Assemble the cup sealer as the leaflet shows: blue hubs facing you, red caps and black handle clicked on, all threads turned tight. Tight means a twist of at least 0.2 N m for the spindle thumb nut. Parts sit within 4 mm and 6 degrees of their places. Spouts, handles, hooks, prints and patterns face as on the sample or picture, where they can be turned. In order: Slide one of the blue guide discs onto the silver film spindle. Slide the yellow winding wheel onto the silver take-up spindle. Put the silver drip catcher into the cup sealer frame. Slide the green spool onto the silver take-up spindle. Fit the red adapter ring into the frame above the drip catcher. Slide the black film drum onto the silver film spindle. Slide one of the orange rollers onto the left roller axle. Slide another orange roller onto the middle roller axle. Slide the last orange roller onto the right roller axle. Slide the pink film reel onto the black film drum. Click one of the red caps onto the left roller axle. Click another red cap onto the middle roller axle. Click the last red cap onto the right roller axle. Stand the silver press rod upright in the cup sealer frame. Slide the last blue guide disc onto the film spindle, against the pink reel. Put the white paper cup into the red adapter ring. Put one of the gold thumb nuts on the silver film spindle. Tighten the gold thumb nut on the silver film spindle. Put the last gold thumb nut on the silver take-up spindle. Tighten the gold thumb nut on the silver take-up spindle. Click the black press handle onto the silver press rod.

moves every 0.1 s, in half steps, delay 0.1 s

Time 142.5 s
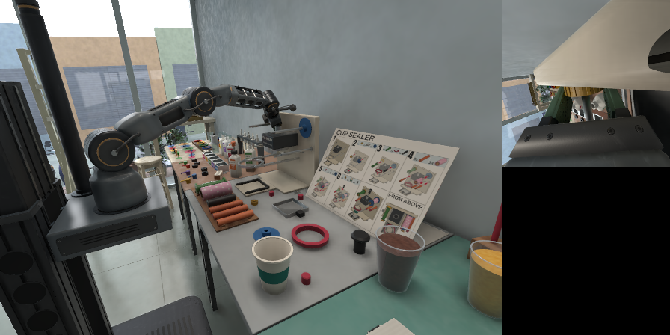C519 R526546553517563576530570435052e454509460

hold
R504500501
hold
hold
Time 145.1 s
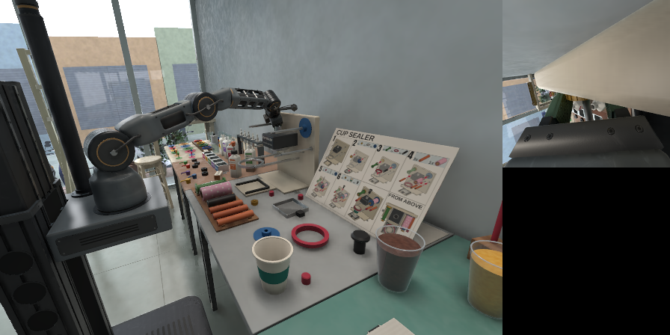C519 R527546553517563576530570435051e455513460

hold
R506500503502502500510
hold
hold
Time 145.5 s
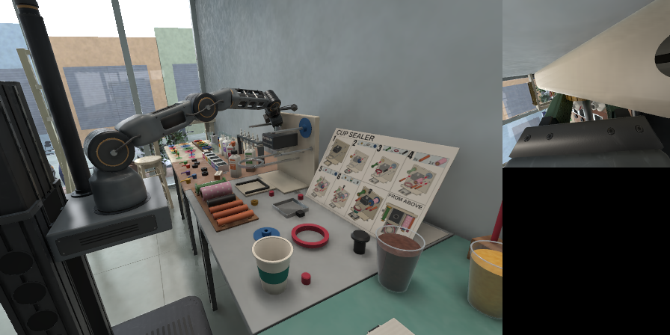C519 R527546553517563576530570435051e455512460

hold
hold
hold
hold
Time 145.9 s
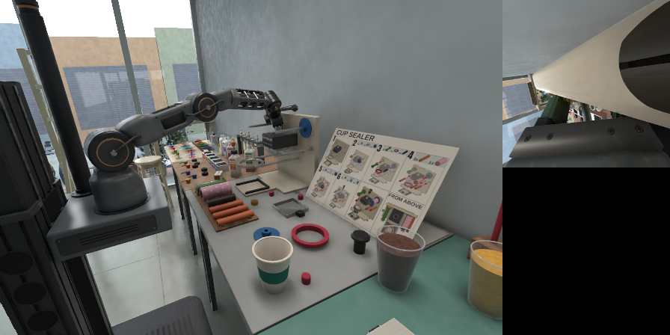C519 R528546553516563576530570435060e455513460

R503496508
hold
hold
R503496508502502500488
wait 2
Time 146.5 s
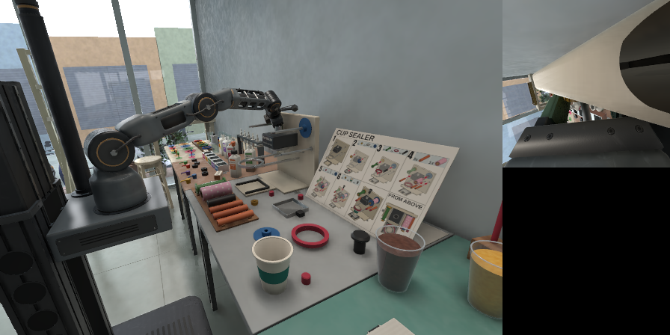C519 R528546553516563576530570436060e455512460

hold
R505500505
R506502503
hold
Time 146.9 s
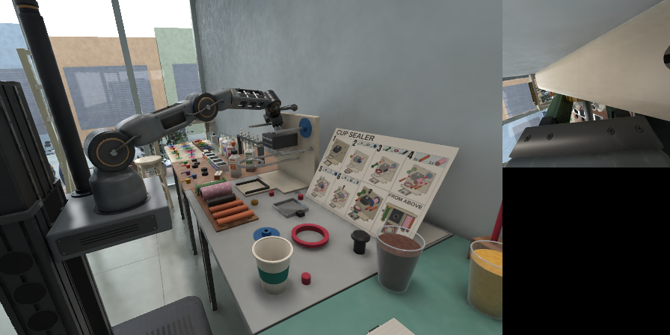C519 R527546553517563576530570436051e455513460

R508502503
R511502505
R513502506500502498500
hold
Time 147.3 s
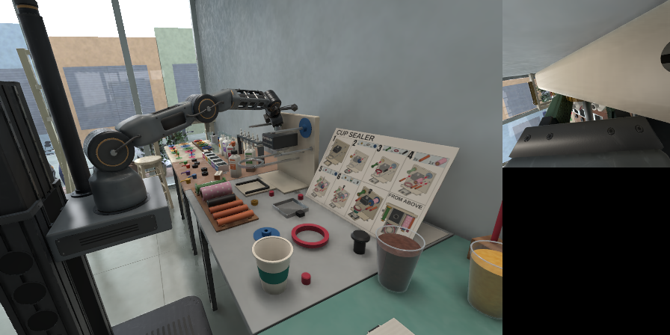C519 R527546553516563576530570436051e455515461

R513502506
hold
hold
R513502506500502498510
hold
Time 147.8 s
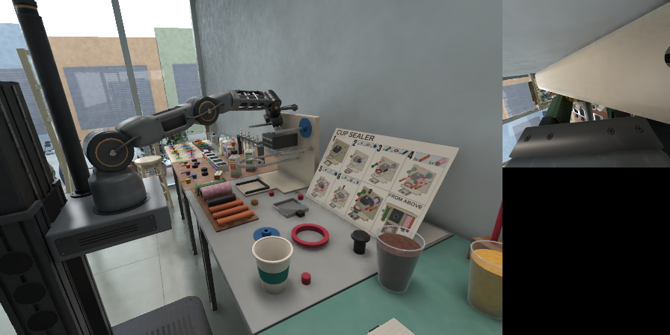C519 R527546553516563576530570436051e456517461

hold
hold
hold
hold
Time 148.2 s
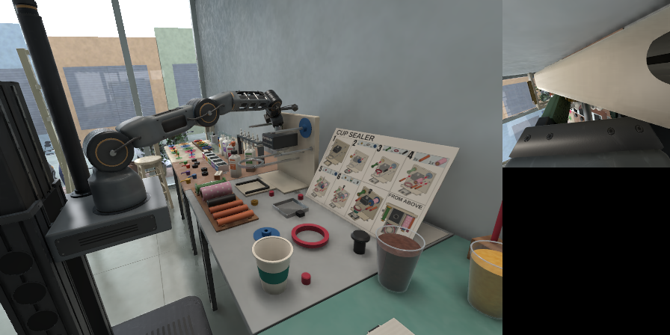C519 R528546553515564576530570435058e456517461

hold
hold
R505500505
R492500499
R474494489
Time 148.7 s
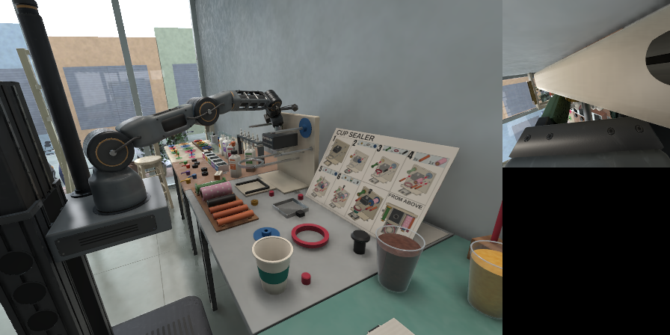C519 R528546553516563576530570435061e454510460

R461484477500502502476
R467458460499504508500
R483438446496506513500
R497426434494508517500
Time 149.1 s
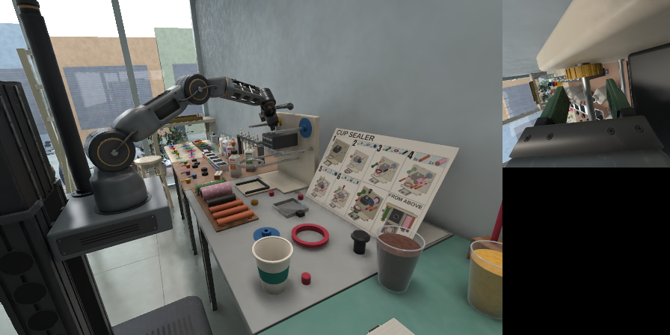C519 R521540547516564575526571435061e448492454

R506426425490510519500
R517434415486514520500
R524446406485516522500
R529466399483520522500
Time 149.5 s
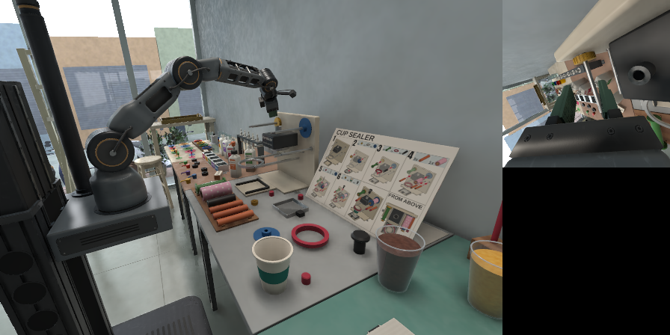C519 R523525529513571569510568427037e447484445

R533488395479524523500
R535512397479524523500
R535530399480524521500
R534544403480524521500
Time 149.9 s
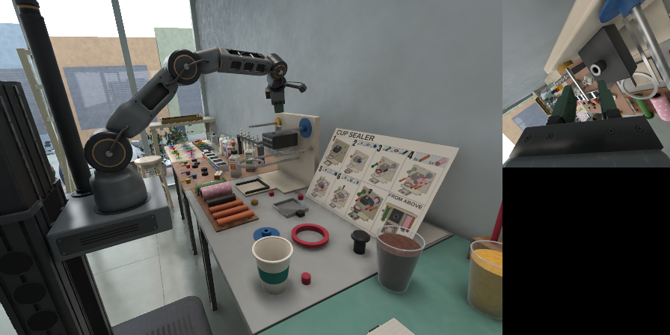C519 R530524507511582556486557419037e450483439

R532552405480524521500
R531562409484524518500
R527568414486522518500
R521568417486522518500
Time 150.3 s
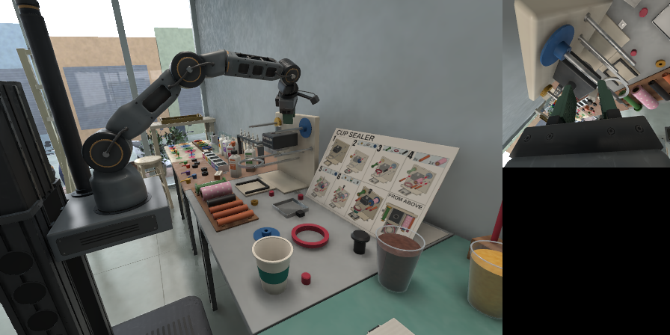C519 R537537486507590543463542417037e455486433

R522570419488522518500
R522572421490526517500
R520574421492528517500
R517576425494530515500
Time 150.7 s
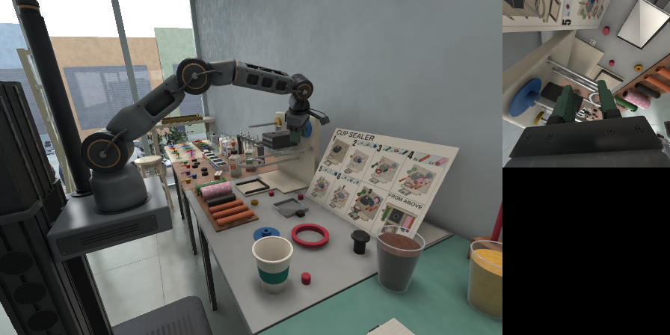C519 R542552469502594534444529423037e461492428

R513580428496530515500
R507584431496526517500
R499586434494524519500
R492588437494522519500
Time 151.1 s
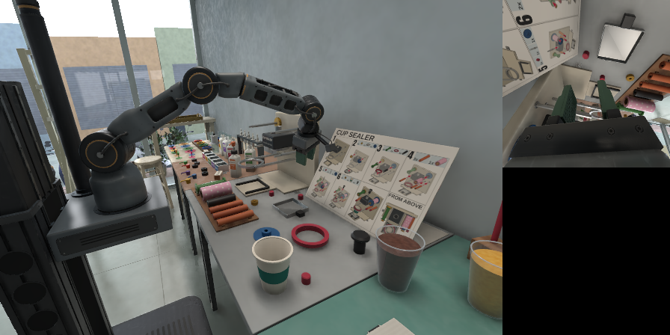C519 R544571453497595531425519436037e466499422

R486586439494518517500
R481584444494516515500
R480578454496514515500
R484566468498510512500
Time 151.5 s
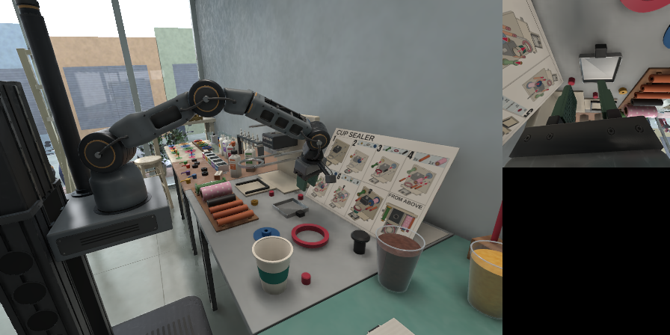C519 R541589440489595528416506447037e470507418

R487552477497506508500
R491534489
R496522497
R500510500
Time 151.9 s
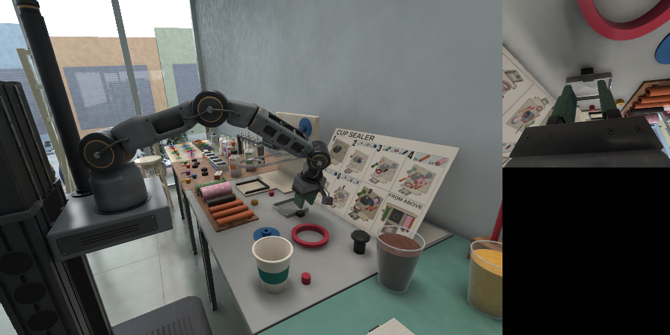C519 R538600436485595528413501450037e472512416

R500504500
hold
hold
R500498500500502500500
hold
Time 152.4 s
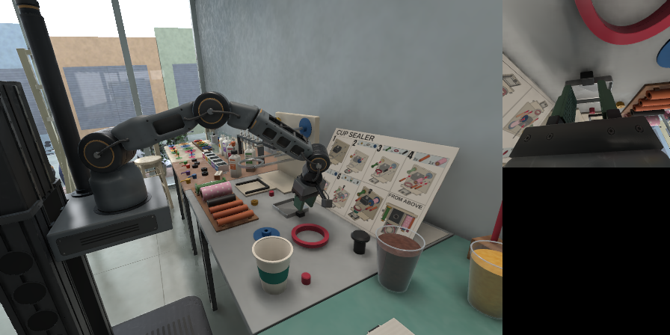C519 R538601436485595528413501450037e472512416

R500500500
hold
R500502500
R498510502
R495520505500502500500
R495532505
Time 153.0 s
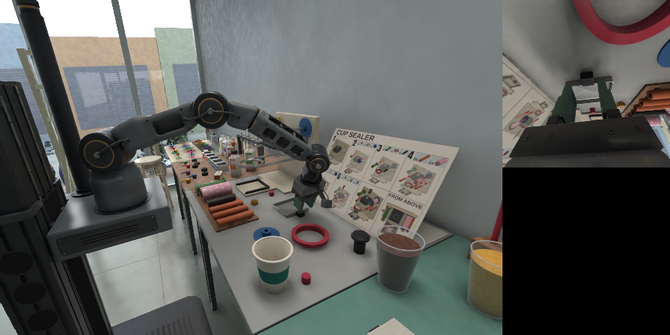C519 R538602436485595528413501451037e472512417

R497538504
R499530504
R499520504
hold
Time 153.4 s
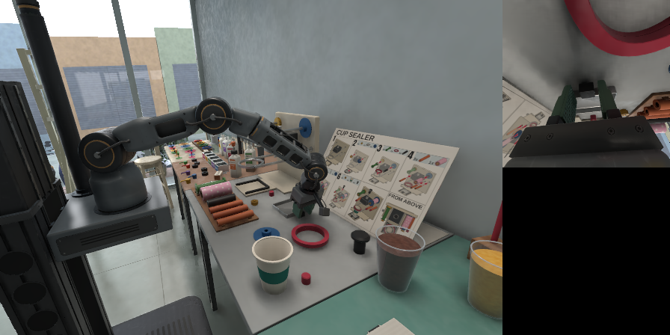C519 R537609437485595528413501451037e473517417

hold
R500500500500500500476
hold
hold
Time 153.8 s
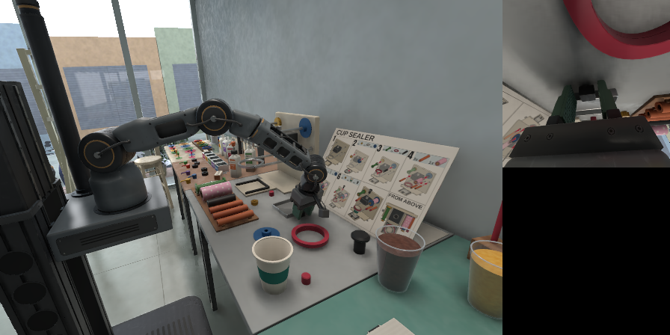C519 R537610437485595528413501451034e473517417

hold
hold
hold
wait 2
R500488498
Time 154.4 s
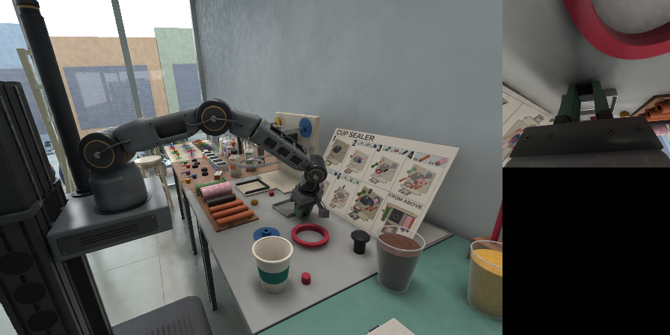C519 R537610437485595528413501451023e473517417

R498474500
R493456507502496502500
R486446516504488501500
R473444528506476501500
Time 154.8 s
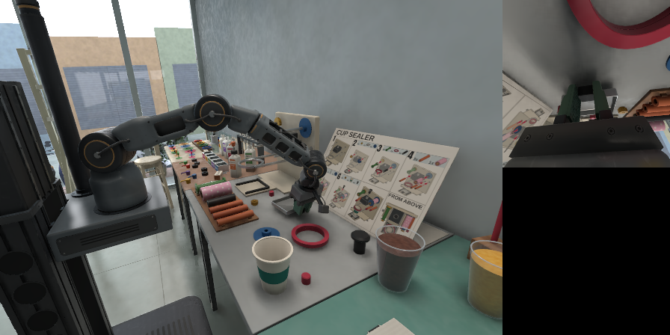C519 R536603438484595528414501449023e471510418

R460448537510468501500
R457456540512466500500
R456462536512464500500
R454466534514464500500
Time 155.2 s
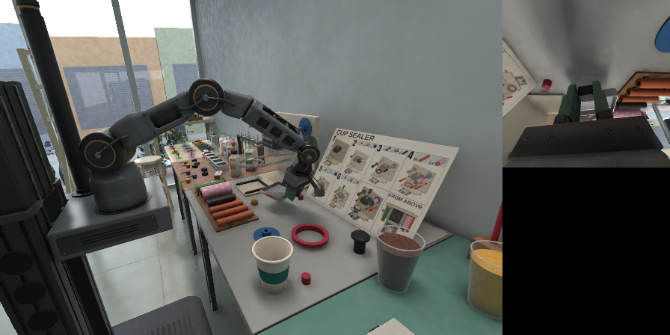C519 R528593446477593530428505430023e467500421

R456470532514464500500
R457472526512464498500
R459474523514466498500
R458478522514466500500
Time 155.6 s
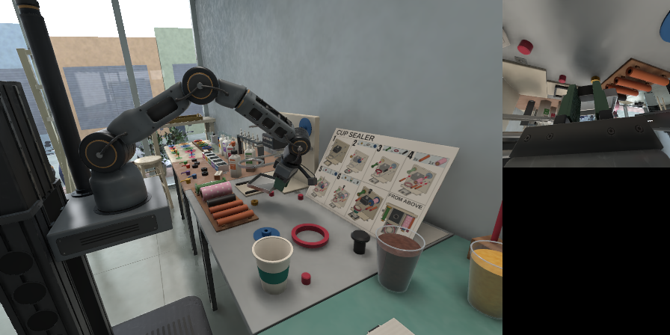C519 R518586452470590531450513414023e463493424

R462482517514464500500
R464482515514464498500
R465484511514466498500
R467486508514466498500
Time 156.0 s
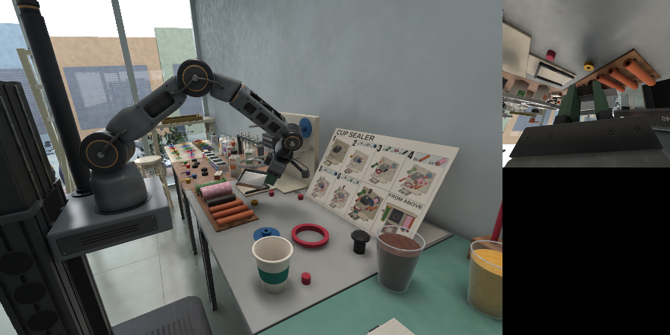C519 R510582456462587531475523406023e460490425

R469488506514466498500
R472488506516466498500
R474490503516464498500
R474492503516466498500
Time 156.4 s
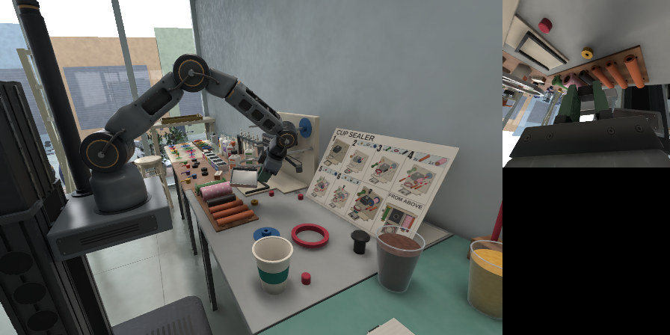C519 R503580457455584530501534406023e458487426

R476492501516466498500
R478492501516466498500
R480494501514466498500
R480496499516466498500
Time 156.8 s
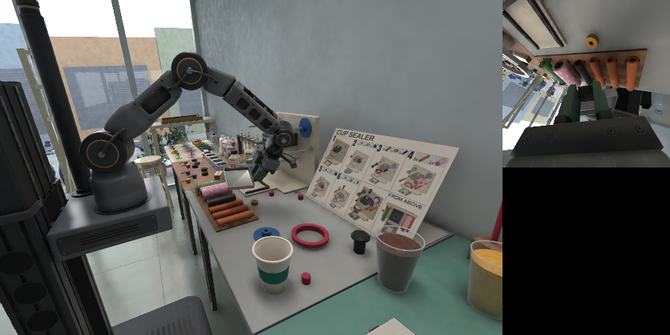C519 R498578458450582527526545415023e457486427

R480496499516466498500
R482496500516468498500
R482494500516468498500
R482494500518466498500
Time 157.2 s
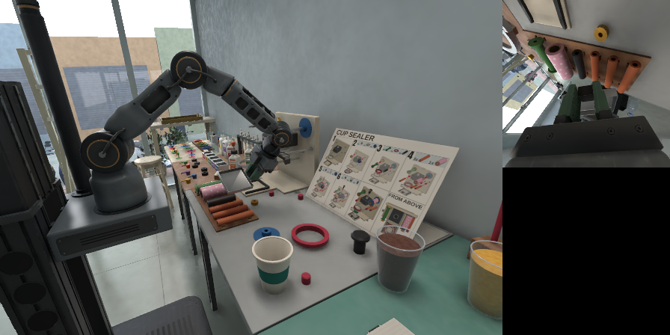C519 R494578458445580524547554430023e456485428

R482496500518466498500
R482496500516468498500
R484494502516468496500
R482494504518466496500
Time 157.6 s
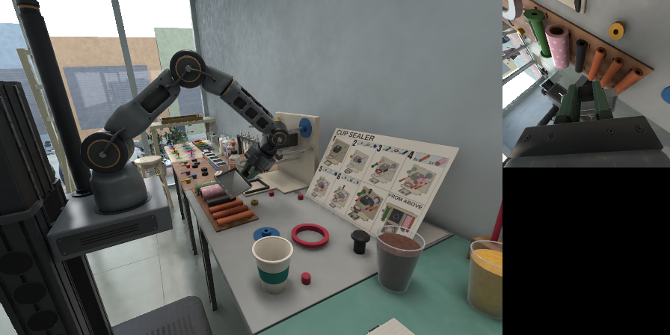C519 R490577458441578519564560452023e455484429

R482494504518466498500
R484494504518468498500
R484496504516468498500
R483496506516466498500
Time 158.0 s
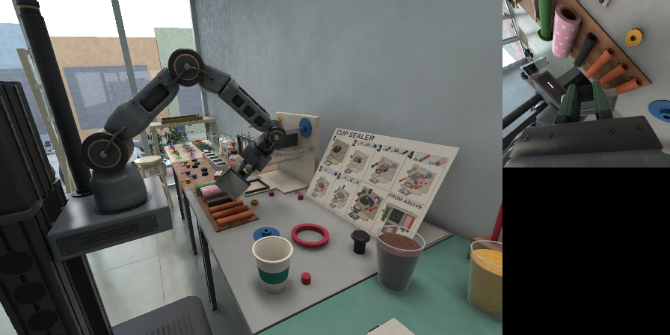C519 R486576459439578514575563479023e454483431

R485496508518466498500
R485496508518468498500
R485496510518468498500
R485496512518468498500
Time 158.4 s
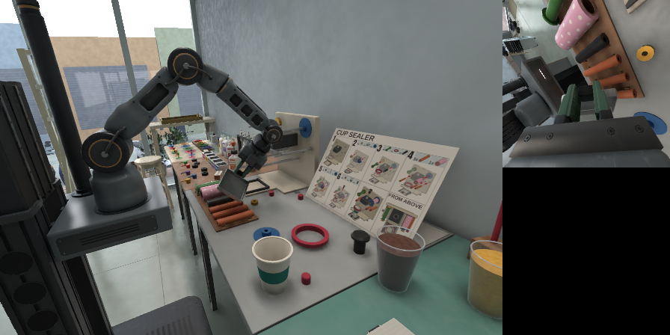C519 R483575460437577509578563508023e452482433

R485496512516468498500
R487496512516466498500
R488496514518466498500
R488498516518468498500
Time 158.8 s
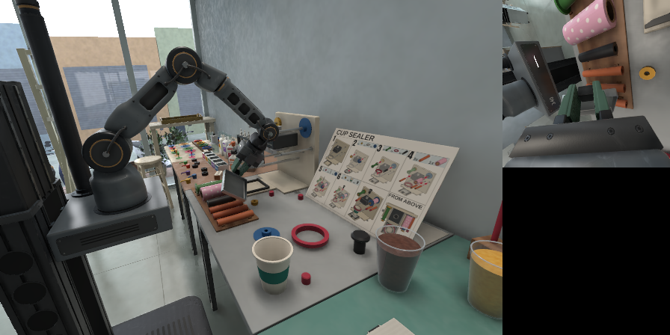C519 R480574463437578503573558536023e450482435

R488498516516468498500
R488498518516466500500
R488498520518466500500
R488500520518468498500
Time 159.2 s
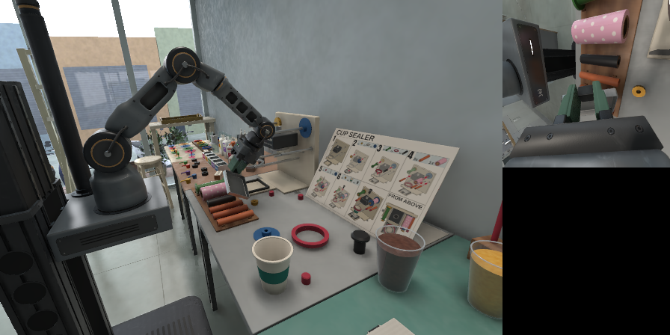C519 R477574467437578497561551560023e449482439

R488498520518468498500
R489498522516466498500
R489500524516466498500
R489500524516466500500
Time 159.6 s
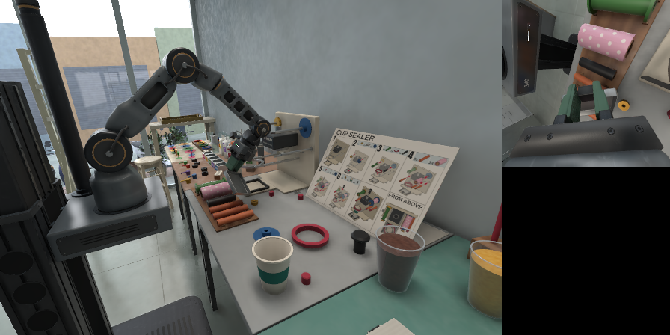C519 R474574472440580492543541580023e447481442

R489500524518466500500
R489500526518468498500
R489502526516468498500
R489502526516466500500
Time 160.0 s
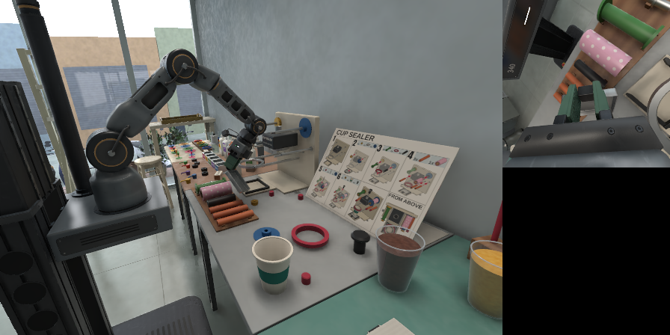C519 R472574478443582487521529593023e445481446

R487502526516466500500
R487504528516466500500
R487504526514468500500
R492502515508482501500
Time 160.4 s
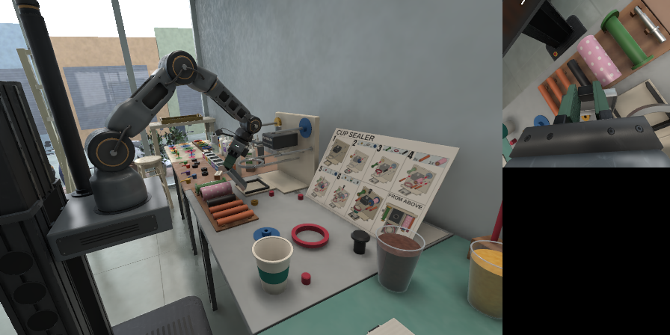C519 R469575483447583483498519598023e443482449

R499500504502494500500
hold
hold
R494502513508486499500
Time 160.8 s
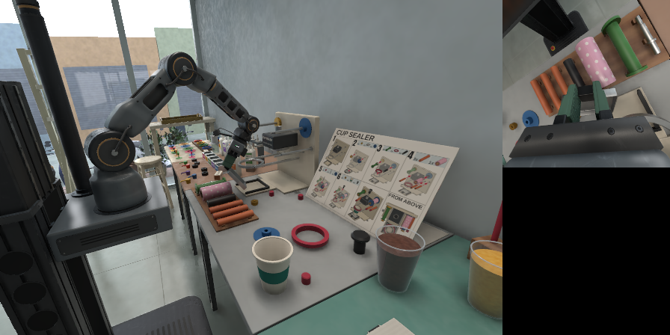C519 R468575485448583481490515598023e442482450

R489506524514472500500
R487508528514468500500
R489510526512470500500
R491512521510474501500
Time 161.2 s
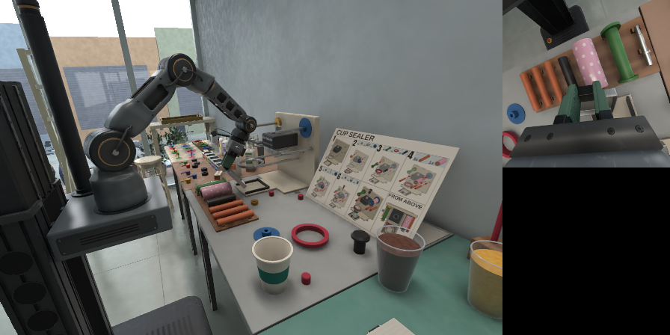C519 R466577490452585479470506595023e441484454

R492514517508482501500
R495514511506490501500
R499512506504494499500
R501508504
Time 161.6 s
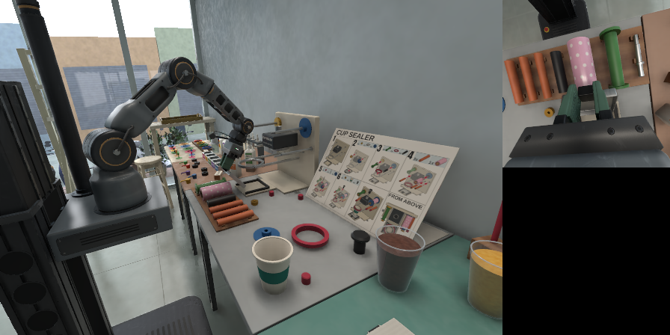C519 R465580493454586478459501591023e440486456

hold
hold
hold
hold
R502508500
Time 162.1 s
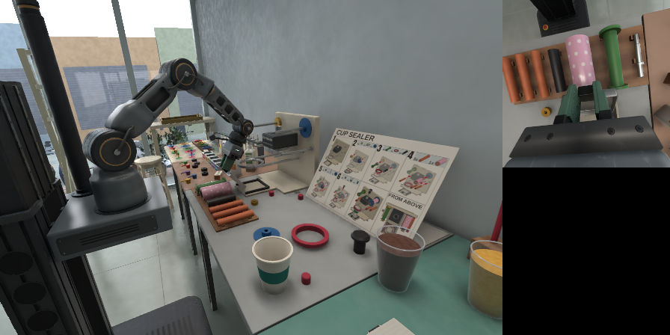C519 R465581493454586478458501591023e440486456

R502516502498498500500
R504518503500498498500
R509516505503500494500
R510516503508500485500
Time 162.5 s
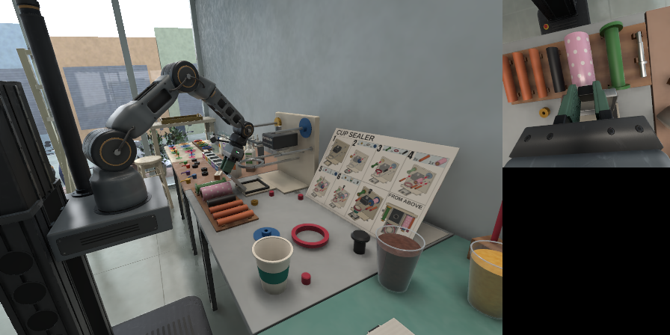C519 R466584494455587477457501590023e441488457

R513518504511500476500
R513520506512500470500
R515522506514500468500
R515524506514500470500
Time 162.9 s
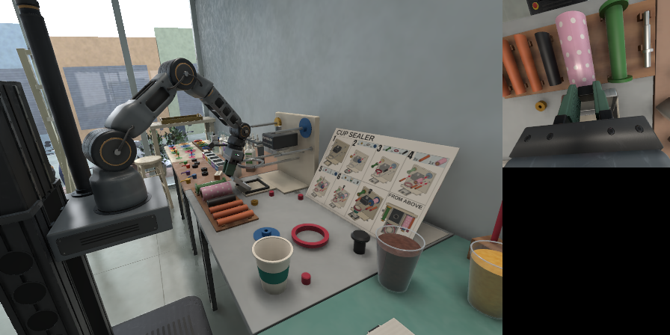C519 R468589495472595485457502590023e438484456

R515526506514500470500
R515524508513500472500
R515520508511500474500
R513524504511500474500
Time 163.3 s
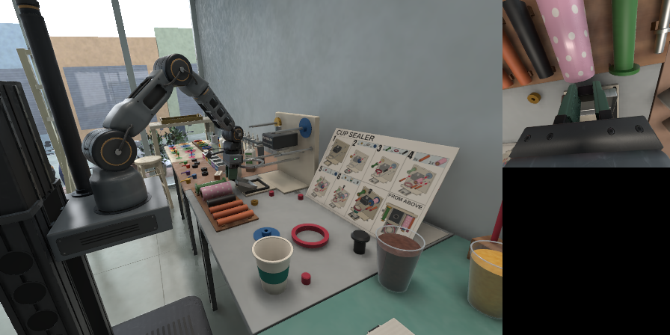C519 R472594497493600495458501591023e436482456

R510526503513500474500
R511526505511500476500
R511524505511500476500
R511524505509500479500
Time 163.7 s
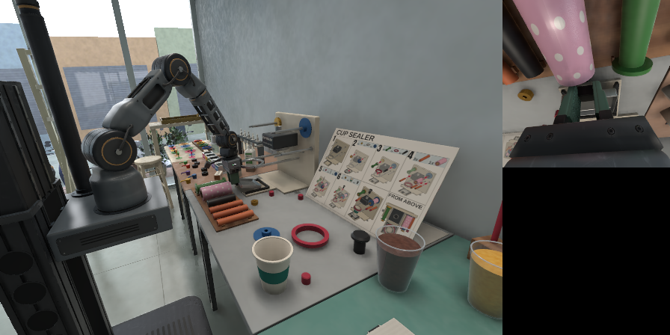C519 R474600498512599504458501591023e435483457

R513520506508500481500
R513518506506500485500
R513514506507500489500
R511508505
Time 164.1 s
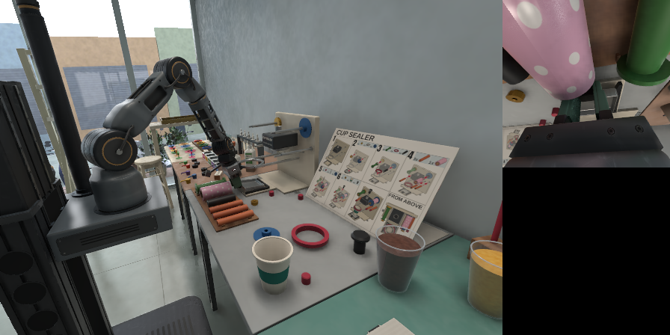C519 R477605499524597510458501591023e436485459

R511504505501500496500
R506504503
hold
R500500498500500500500
